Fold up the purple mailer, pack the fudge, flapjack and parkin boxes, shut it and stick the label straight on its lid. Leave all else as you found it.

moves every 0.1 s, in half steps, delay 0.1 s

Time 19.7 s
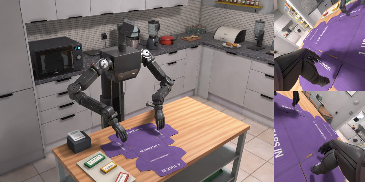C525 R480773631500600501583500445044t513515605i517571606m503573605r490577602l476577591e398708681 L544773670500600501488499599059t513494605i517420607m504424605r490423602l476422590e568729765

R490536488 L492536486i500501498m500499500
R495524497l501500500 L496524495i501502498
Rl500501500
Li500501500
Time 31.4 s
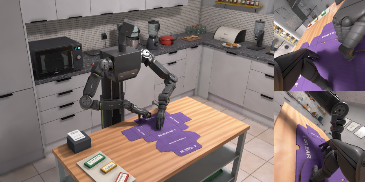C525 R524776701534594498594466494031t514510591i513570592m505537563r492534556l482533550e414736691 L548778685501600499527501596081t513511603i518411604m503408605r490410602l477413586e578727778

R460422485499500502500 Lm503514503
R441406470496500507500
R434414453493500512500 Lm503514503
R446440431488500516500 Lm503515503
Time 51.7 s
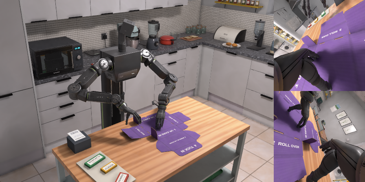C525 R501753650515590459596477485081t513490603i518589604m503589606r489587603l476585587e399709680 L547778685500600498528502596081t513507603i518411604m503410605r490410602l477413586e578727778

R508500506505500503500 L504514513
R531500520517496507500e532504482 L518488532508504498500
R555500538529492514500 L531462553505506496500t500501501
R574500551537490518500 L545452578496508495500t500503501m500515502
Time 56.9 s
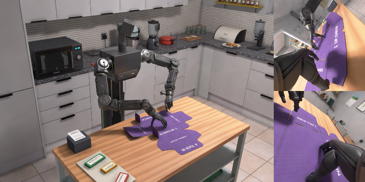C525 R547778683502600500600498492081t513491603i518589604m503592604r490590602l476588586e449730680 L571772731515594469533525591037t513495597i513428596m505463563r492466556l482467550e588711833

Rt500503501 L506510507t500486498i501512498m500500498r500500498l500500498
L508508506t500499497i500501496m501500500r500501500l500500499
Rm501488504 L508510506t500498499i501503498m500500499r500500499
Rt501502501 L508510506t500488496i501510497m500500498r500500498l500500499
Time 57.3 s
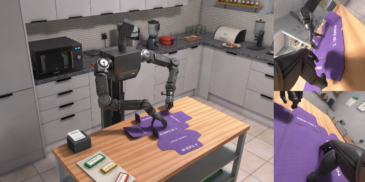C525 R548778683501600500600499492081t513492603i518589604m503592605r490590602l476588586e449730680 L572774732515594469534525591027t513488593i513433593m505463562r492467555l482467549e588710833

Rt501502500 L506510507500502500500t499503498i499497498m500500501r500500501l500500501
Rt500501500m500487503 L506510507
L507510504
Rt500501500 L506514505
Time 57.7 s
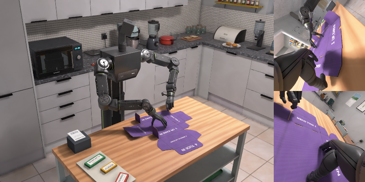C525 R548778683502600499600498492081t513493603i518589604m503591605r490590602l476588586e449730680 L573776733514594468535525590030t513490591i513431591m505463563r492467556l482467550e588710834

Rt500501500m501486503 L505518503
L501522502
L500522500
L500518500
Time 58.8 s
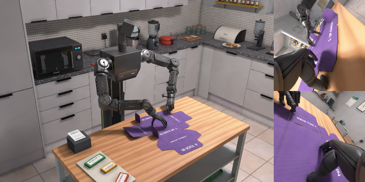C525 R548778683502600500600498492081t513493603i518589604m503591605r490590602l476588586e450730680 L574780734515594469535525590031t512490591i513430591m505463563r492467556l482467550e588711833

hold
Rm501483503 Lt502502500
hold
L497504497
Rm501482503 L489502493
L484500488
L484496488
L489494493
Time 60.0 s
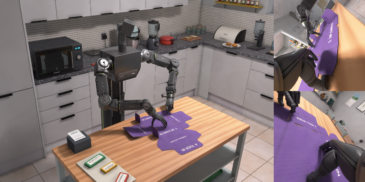C525 R548778683502600499600498492081t513493603i518589604m503591605r490590602l476588586e449730680 L573779733514594468535525590032t514492591i513430591m505463563r492467556l482467550e587712833

Rm501481503 L489502493
L491498492
Rt500499500 L492484494
Rt500497500 L489470493
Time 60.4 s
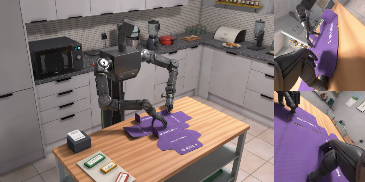C525 R548778683502600499600498492081t513493603i518589604m503590605r490590602l476588586e449730680 L572779732514594469535525590032t512491591i513430591m505463563r492467556l482467550e587713833

L483452491
Rt500498500 L474442485
Rt500499500m501483502 L464436477
L453436470t501498499
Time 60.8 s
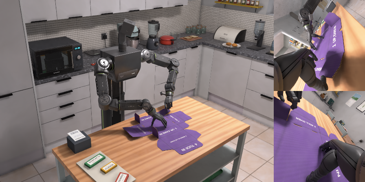C525 R548777683502600499600498492081t513490603i518589604m503588605r490590602l476588586e449730680 L569771730515594468535525590033t512492591i513430591m505463563r492467556l482467550e588711833

L438446467500502508500
Rm501486502 L428460463501502516500
Rm501488502 L420482457499502525500
Rm501490503 L419504453499502532500
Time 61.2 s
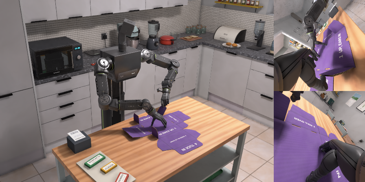C525 R548777683502600499600498492081t513489603i518589604m503584605r490590602l476588586e449730680 L559763725508595469534527590031t512490591i513430591m505463563r492467556l482467550e588715828

Rm501491503 L425526452498502534500
Rm501493503 L434542455497500532500
Rm501494503 L450556459498500521500
Rm501495503 L466562464
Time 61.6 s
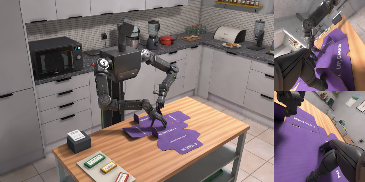C525 R548777683502600499600498492081t513489603i518589604m503584605r490590602l476588586e449730680 L548768718493594468530533590030t513490591i513430591m505463563r492467556l482467550e586722822

Rm501496503 L482554474t500501500
Rm501496503 L492538488
Rm501497503 L498522494
Rm501498502 L502500501t500501500
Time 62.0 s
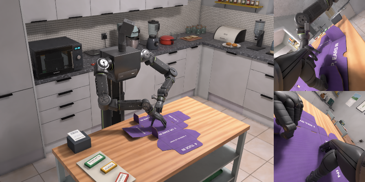C525 R547777683502600499600498492081t513489603i518589604m503585606r490590602l476588586e449730680 L545776714490594468529534590031t513490591i513430591m505463563r492467556l482467550e583728817

Rm501499502 L513462515
Rm501500502 L528424529502500499500e534440529
L548406542505500494500e545414539
Rm501501502 L568412544509500489500
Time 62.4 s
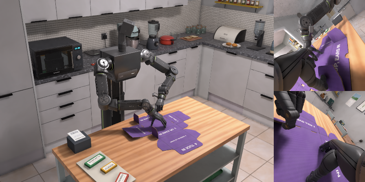C525 R547777683502600499600498492081t513489603i518589604m504586606r490590602l476588586e449730680 L548767718491594468529533590032t513491591i513430591m505463563r492467556l482467550e586722821

Rm501502502 L583440525510500484500
Rm501503501 L591468498507500483500
L598500464504500484500
Rm501504501 L600520438500500485500
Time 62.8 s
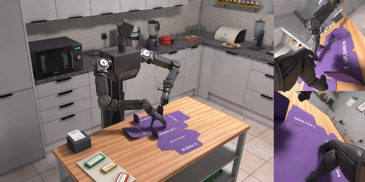C525 R547777683502600499600498492081t513489603i518589604m503586606r490590602l476588586e449730680 L562760720499596472532526591032t513491591i513430591m505463563r492467556l482467550e591711823

Rm501504501 L602532423498500488500
Rm501505501 L602536417497500489500
Rm501505501 L602538417497498489500
L602538417497498489500
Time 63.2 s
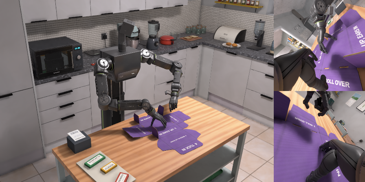C525 R547778683502600499600498492081t513489603i518589604m504589605r490590602l476588586e449730680 L577765709504596471533525591032t513491591i513430591m505463563r492467556l482467550e592712815

L602538417497498489500
L602536415497500489500
L602536415496500487500
L595536421497500489500
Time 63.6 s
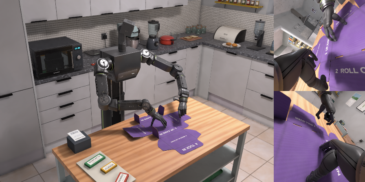C525 R547778683502600499600498492081t513490603i518589604m504590605r490590602l476588586e449730680 L593770696510595470535525590032t513491591i513430591m505463563r492467556l482467550e592715802

L567528446
Rm500502502
L512508490
hold
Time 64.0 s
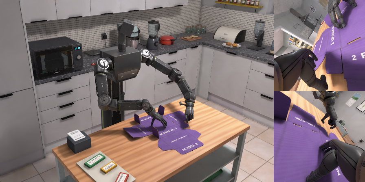C525 R547778683502600500600498492081t513490603i518589604m504592605r490590602l476588586e449730680 L604774687514594469536525590032t513491591i513430591m505463563r492467556l482467550e588719789

hold
Rm500498502 L500504500
Rm500497501 L499514502499498498500
Rt499499499m500496501 L498524507499496498500
L497532509500494500500
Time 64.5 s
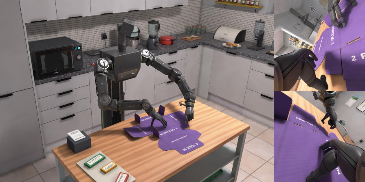C525 R547778683502600500600498492081t513490603i518589604m504593605r490590602l476588586e449730680 L604775687515594469535525590032t513491591i513430591m505463563r492467556l482467550e587720789

Rt500500499m499495502 L494532508498494501500
Rt500501500m499494503 L487522500
Rt500502501 L481510491
Rt500501501m500493503 L484498490500498500500
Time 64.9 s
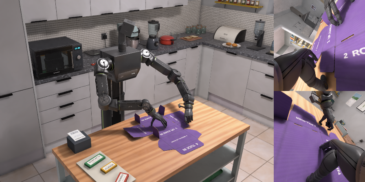C525 R547778683501600500600498492081t512489602i518589604m503593604r490590602l476588586e449730680 L603779688515594468533525591032t513491591i513430591m505463563r492467556l482467550e586721790

Rm500492503 L491494492e505488494
Rt500500501 L502498501
Rm500491503 L508504506t500499500
L502508501
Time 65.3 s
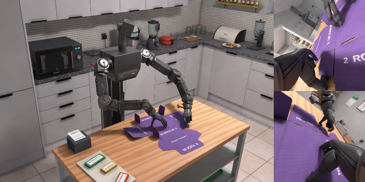C525 R547778683501600500600498492081t512489603i518589604m503592605r490590602l476588586e449730680 L601779687516594468532525591032t513492591i513430591m505463563r492467556l482467550e587720789

Rm500491503 L494504495
Rm500490503 L489502493
Rt501500500 L492498494
Rm500489503 L492486494
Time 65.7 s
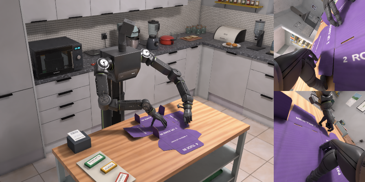C525 R547778683501600500600499492081t512490603i518589604m503592605r490590602l476588586e449730680 L601779687516594469532525591031t512491591i513430591m505463563r492467556l482467550e587720789

Rm500489503 L491470492
Rm500488503 L484454490t502500499
Rt500501500 L476442484
Rt500502500m500488504 L463436476t503499499
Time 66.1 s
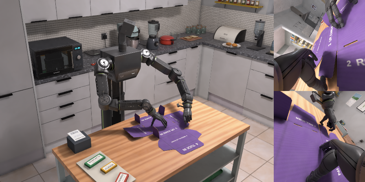C525 R548778683501600500600499492081t513489603i518589604m503591604r490590602l476588586e449730680 L600775686516594469532525591032t511492591i513430591m505463563r492467556l482467550e589717790

L453436468501500502500
Rt500502501 L439446464500500508500
Rt500499500m501489503 L428460461501502516500t504499499e498486473
L420484455499502525500
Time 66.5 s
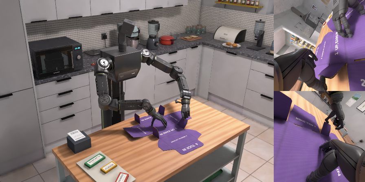C525 R548778683502600499600498492081t513491603i518589604m502590605r490590602l476588586e449730680 L593765682514594469532526591031t510491591i513430591m505463563r492467556l482467550e590713787

Rm502488503 L419504451499502530500t506500500
L426522449497500532500
Rt500499500 L436540453497500532500
L449556457497500524500t500501500
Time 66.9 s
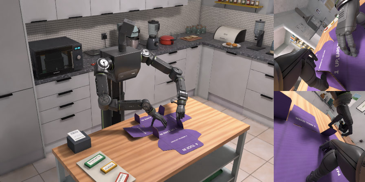C525 R548778683502600500600498492081t513490603i518589604m504591605r490590602l476588586e449730680 L582765675501595468529530591031t515490591i513430591m505463563r492467556l482467550e587715782

Rm501487502 L466564462
L482556474t499500499
L492540486t498500499
L497522497
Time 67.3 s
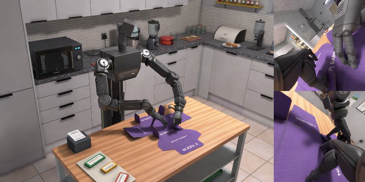C525 R548778683502600500600498492081t513489603i518589604m504591605r490590602l476588586e449730680 L575775669490594467525534591031t515490591i513430591m505463563r492467556l482467550e579723774

Rm500487503 L501504502t498501500
Rt500501500 L511464515
Rm500486503 L526424530501500498500e549454537
L549402546507500494500e562434552
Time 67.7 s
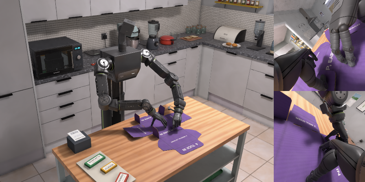C525 R548778683502600500600498492081t513489603i518589604m503591605r490590602l476588586e449730680 L575775669491594467525534590031t513491591i513430591m505463563r492467556l482467550e579723775

L568406559511500488500e560430555
L577436575511498480500e552442568
L577470590507494475500e543458581
Rm501485503 L575502603503492474500e534474598
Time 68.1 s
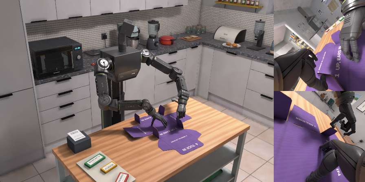C525 R548778683502600500600498492081t513489603i518589604m503591605r490590602l476588586e449730680 L584761677497596471527529592032t513491591i513430591m505463563r492467556l482467550e589713784

L571520612498492473500e524484608
L569530617499492475500e516488610
L567536620497490476500e510488608
Rm501485503 L563538619497490476500
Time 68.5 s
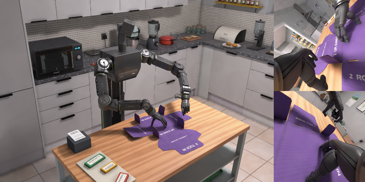C525 R548778683502600500600498492081t513489603i518589604m503590605r490590602l476588586e449730680 L598763697514595471526525593032t513491591i513430591m505463563r492467556l482467550e594709805

L556542617497490476500
L537550614497490478500
L518556607498488480500
L502544577
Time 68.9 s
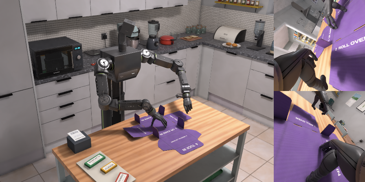C525 R548778683502600500600498492081t513489603i518589604m503590605r490590602l476588586e449730680 L607770716528591470524523594032t513491591i513430591m505463563r492467556l482467550e592709821

Rm501485503 L498526542
Rm501484503
hold
hold
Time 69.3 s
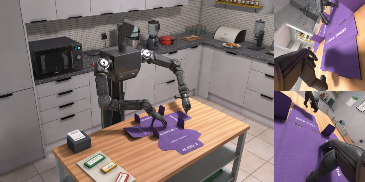C525 R548778683502600499600498492081t513490603i518589604m503590605r490590602l476588586e449730680 L608774724533590471522523595032t513491591i513430591m505463563r492467556l482467550e591710826

Rm501484503
hold
hold
L498500499
L496500499
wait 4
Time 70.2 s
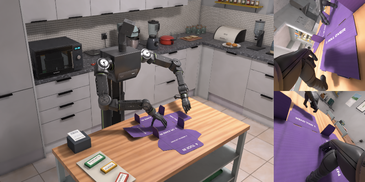C525 R548778683502600499600498492081t513490603i518589604m503590605r490590602l476588586e449730680 L607775724533590471522523595032t513491591i513430591m505463563r492467556l482467550e591710826

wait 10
Rm502484503 L497510497
L497522497
L496530495
L496532495
L489522491
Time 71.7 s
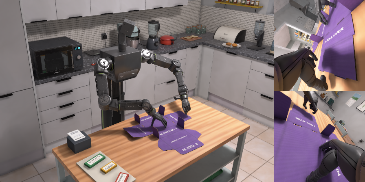C525 R548778683502600499600498492081t513490603i518589604m504590605r490590602l476588586e449730680 L607778724533590471522523595032t513491591i513430591m505463563r492467556l482467550e590713824

L482510489
L484498490
L491492492t502500500
L502496499t502500500
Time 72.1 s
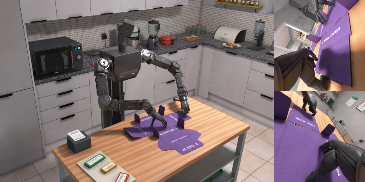C525 R548778683502600499600498492081t513490603i518589604m504590605r490590602l476588586e449730680 L605780722533590471522522595032t512491591i513430591m505463563r492467556l482467550e589715824

Rm501483502 L507502504
L501506502
L493504496
L489502493
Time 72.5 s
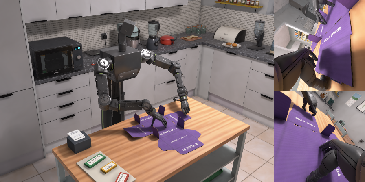C525 R548778683502600499600498492081t513490603i518589604m504590605r490590602l476588586e449730680 L606779723533590471522523595031t513491591i513430591m505463563r492467556l482467550e590714824

L489496493t500501500
Rm501484503 L492482494
L489462493
L484440490t502499500
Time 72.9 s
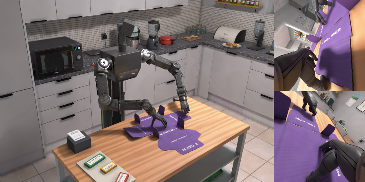C525 R548778683502600499600498492081t513490603i518589604m503589605r490590602l476588586e449730680 L605779722533590471522522595032t512492591i513430591m505463563r492467556l482467550e589715824

L479428485
L471422480
Rm501486503 L465420473t503498499
L455422470
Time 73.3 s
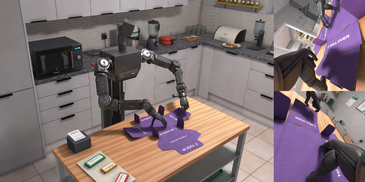C525 R548777683502600499600498492081t513490603i518589604m503588605r490590602l476588586e449730680 L602769721533590471522522595033t511492592i513430591m505463563r492467556l482467550e590712825

Rm502487503 L452428466t503497499
L462448472t503498499
L479470485t503498499
Rm501488502 L507474502
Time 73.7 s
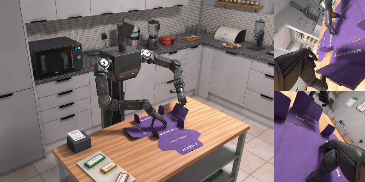C525 R548777683502600499600498492081t513490603i518589604m503588606r490590602l476588586e449730680 L596758716533590471522522595031t513490591i513430591m505463563r492467556l482467550e591711823

L528472517
L529474519
L519484513t499501500
Rm501489503 Lt498502500
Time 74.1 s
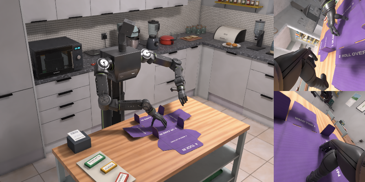C525 R548778683502600499600498492081t513490603i518589604m503588605r490590602l476588586e449730680 L598754717533590471522522595030t515489590i513430591m505463563r492467556l482467550e592708825

hold
Lt499501500
Rm501489503
hold
hold
Rm501490503
hold
hold
hold
hold
Rm501491502
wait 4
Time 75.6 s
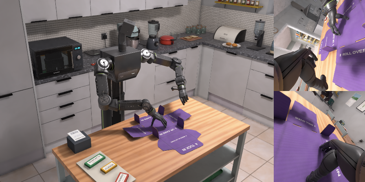C525 R548778683502600499600498492081t513490603i518589604m503589605r490590602l476588586e449730680 L599753718533590471522523595031t513491591i513430591m505463563r492467556l482467550e592707826

hold
Rm501492503
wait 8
Rm501492503 Lt500501503i500498504m500500503
Lt502507509i501492511m499496518r500502510l501501503
Rm502493503 Lt500513512i502485512m498478536r499493531l501500521
Lt499516509i504487508m498457537r497463544l498480538
Lt500512503i504491502m499457521r498448534l493451532
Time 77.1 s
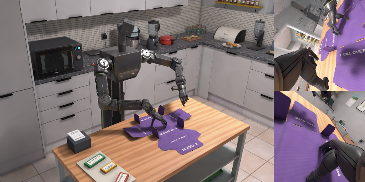C525 R547778683502600499600498492081t513490603i518589604m504589605r490590602l476588586e449730680 L599753718533590471522523595054t514501602i514416604m504452593r491465579l483469565e592707826

Rm501493503 Lt499506500i503497500m500470505r499457513l494448512
Lm500485500r500476500l497469498
Lt499501500r500489498l500489496
Lm500497500l500496498
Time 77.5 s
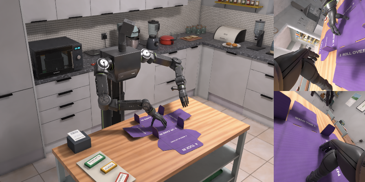C525 R547778683502600499600498492081t513490603i518589604m504589605r490590602l476588586e449730680 L599753718533590471522523595081t512510603i517411604m503412606r489414603l476416588e592707826

Ll500497498
hold
hold
hold
hold
Rm501494503
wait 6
Rm501494502
hold
hold
Rm500494502
hold
Rm500495502
hold
Rt500499500
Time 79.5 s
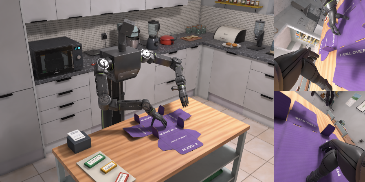C525 R547778683502600499600498492081t513489603i518589604m503589605r490590602l476588586e449730680 L599753718533590471522523595081t512510603i517411604m503410606r489410602l477415587e592707826

Rm501495503
hold
L499500498500502500500t500499501i500501501m500502500r500502500l500502501
R494508500 L495502485504512499500t500493501i500507501m500507500r500507500l500507503
R494496502 L488504468508524500500t500488501i500512501m500512500r500512500l500511504
R500496515502498508500 L483504451512534498500t500488501i500513501m500511500r500512500l500512502
R507502531502496508500 L479502444514538498500i500511500m500511500r500512500l499512500
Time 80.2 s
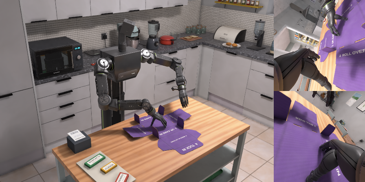C525 R547777683500600500600500492081t513489603i518589604m503590606r490590602l476588586e450729680 L598753715531591471529520594069t512502605i517421606m503420606r489420602l478426592e593707821

R507512536m501495501 L477500444514540498500t500496499i500510500m500512500r500512500
R502522527m501497500 L475500445514542498500t500497499i500510500m500512500r500512500l500502500
R498526513 L477502444515542500500t500493499i500511499m500512499r500511500l500504500
R495524506m502498500 L478504442515542500500t500491500i500505500m500506500r500505500
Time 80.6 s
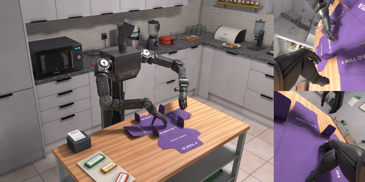C525 R549777687500600500600500493081t513489603i518589604m502587606r490590602l476588586e451730681 L595754707526592472547513587050t512495605i517433606m503433606r489433602l477436592e594707812

Rm503499501 L480504439515542500500t500491500i500505500m500505500r500504500l500503500
L480504439514542498500t500499500i500501500m500501500
Rm504499502 L480504441514542498500t501487497i500510498m500506498
L478504442514542498500t500496500i500501500m500501500
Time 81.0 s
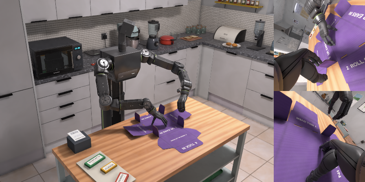C525 R549778687501600500600499493081t513489603i518589604m502588604r490590602l476588586e451731682 L592755698520595475566506575033t512486605i517440605m503440605r489440602l477439592e594708798

Rm504499503 L478504442514542498500t500497500i500501500
Rm504500503 L479504444514540498500t501486497i500505499m500503500
Rm505500503 L485502457512530498500t500499500i500498500m500499500
Lm500499500
